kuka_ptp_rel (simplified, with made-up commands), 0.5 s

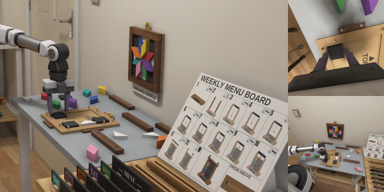R joints -86 90 100 137 98 84 26, 549 100 35, 0 1 -100, 98 20 0, 54. Torso joints 584. Base. Camera 294 -1666 598, 31 91 -27, 95 -31 4

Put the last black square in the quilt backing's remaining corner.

PTP_REL {A1 -7.58, A2 1.86, A3 -4.70, A4 -11.54, A5 -5.63, A6 1.14, A7 21.97}
GRIP(62.1)
SET_torso({t1 5.2})
